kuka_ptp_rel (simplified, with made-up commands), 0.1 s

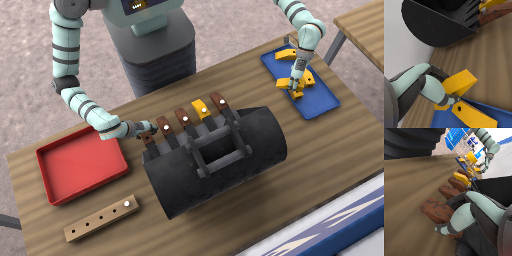R joints 16 32 -14 99 103 -107 -31, 384 -199 63, 0 0 -100, 0 100 0, 41, tips 13 11 105, 20 65 106, 6 65 105. L joints 16 56 -11 87 -121 74 119, 467 394 105, 0 1 -100, -73 68 1, 33, tips 12 -16 105, 17 -61 105, 3 -61 106. Torso joints 344. Base. Camera 895 -206 1051, -41 16 -90, 44 90 -4

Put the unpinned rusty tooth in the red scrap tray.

R: PTP_REL {A1 0.04, A2 0.05, A3 0.00, A4 0.06, A5 0.06, A6 -0.03, A7 0.09}
R: GRIP(32.3)
R: SET_thumb({thumb_x 0.1, thumb_y 2.1, thumb_z 0.0})
R: SET_index({index_x 0.0, index_y -2.5, index_z 0.0})
R: SET_middle({middle_x 0.0, middle_y -1.8, middle_z 0.0})
L: PTP_REL {A1 -1.06, A2 0.18, A3 -0.33, A4 4.41, A5 0.36, A6 3.06, A7 -4.12}
L: GRIP(18.0)
